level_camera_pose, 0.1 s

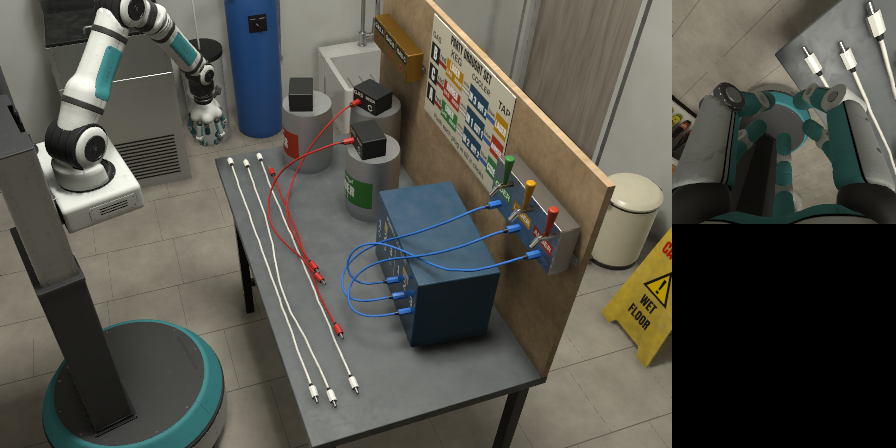R -411 1321 1852, -2 100 7, 30 7 -95, 41, tips 0 -29 146, 27 -9 146, 17 24 146, -17 23 146, -27 -9 146. Base. Camera 1452, 0 68 74, 100 0 0
R397830713498600507530507405041t500500500i500500500m500500500r500500500l500500500 B500500500

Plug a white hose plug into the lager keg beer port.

R398830713498600507530507405041r500499500
